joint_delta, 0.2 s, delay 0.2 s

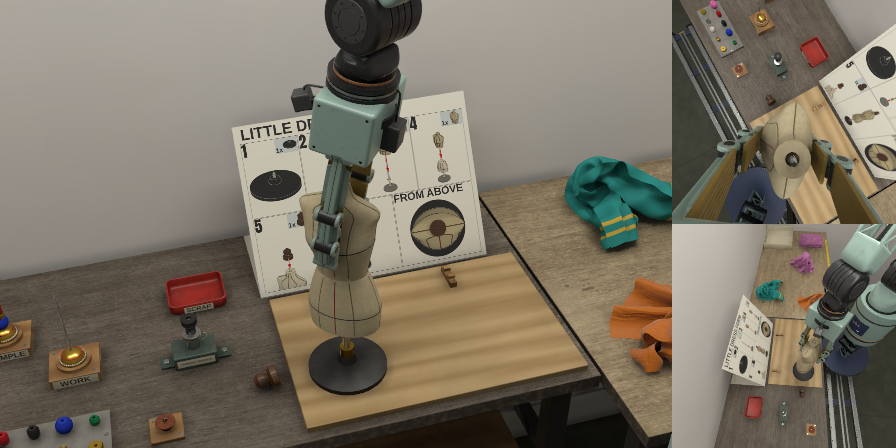R joints -4 18 128 6 24 162, 625 56 276, 16 6 -99, 28 -96 -1, 75. Torso joints 145. Camera -20 800 1009, 53 -61 -59, -77 -63 -4

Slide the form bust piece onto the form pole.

R500500500500500500531
